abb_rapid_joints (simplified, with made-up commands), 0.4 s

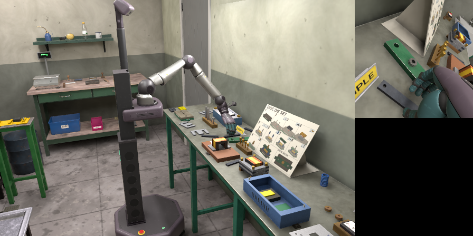R joints -16 67 -25 82 -26 33 112, 612 -113 885, 4 1 -100, 13 -99 0, 32, tips 15 23 125, 21 70 126, 4 70 125, -13 71 122, -27 73 109. Torso joints 814. Base. Camera -168 -1754 1625, 22 92 -33, 97 -25 -4
MoveAbsJ [-16.1,67.5,-25.1,81.7,-25.8,32.6,111.9], v10, fine, tool0;
g_MoveTo 32.1;
Set_thumb [15.2,23.1,124.7];
Set_index [20.9,70.5,125.5];
Set_middle [3.8,70.1,125.3];
Set_ring [-12.6,71.3,121.8];
Set_little [-27.4,72.8,109.1];
Set_torso [813.6];
Set_base [0.0,0.0,0.0];

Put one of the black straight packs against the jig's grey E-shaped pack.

MoveAbsJ [-16.3,70.5,-25.4,80.4,-25.4,31.3,113.2], v60, fine, tool0;
Set_thumb [15.2,23.5,125.1];
Set_index [20.9,70.7,125.6];
Set_middle [3.8,69.4,124.6];
Set_ring [-12.6,71.6,121.8];
Set_little [-27.1,73.5,109.1];
